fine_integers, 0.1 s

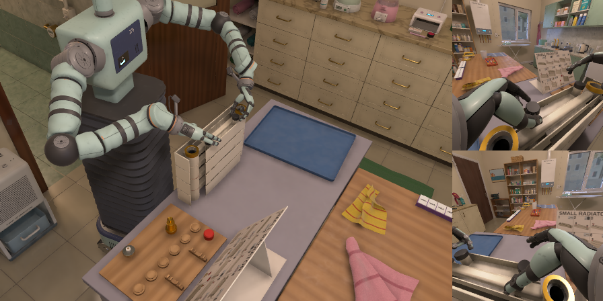R 452 -155 1123, 27 69 -67, 93 -36 0, 81, tips 13 -9 104, 19 87 105, 5 84 106. L 498 16 1098, -31 -67 -67, -91 42 0, 20, tips 13 -16 105, 12 -62 105, 5 -36 62. Base. Camera 821 -1034 1968, -23 68 -69, 93 36 4
45227,-15541,112259,-20707,-14302,-9208,8060,1279,-921,10363,1944,8671,10514,501,8368,10584,49813,1569,109761,12778,-20051,5681,2041,1312,-1634,10479,1228,-6224,10537,517,-3645,6219,0,0,0

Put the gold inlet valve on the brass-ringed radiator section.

45223,-15548,112260,-20703,-14303,-9212,8060,1288,-1034,10325,2042,8871,10467,559,9006,10551,49812,1567,109762,12778,-20051,5680,2040,1304,-1612,10479,1221,-6193,10535,523,-3671,6200,-2,4,2
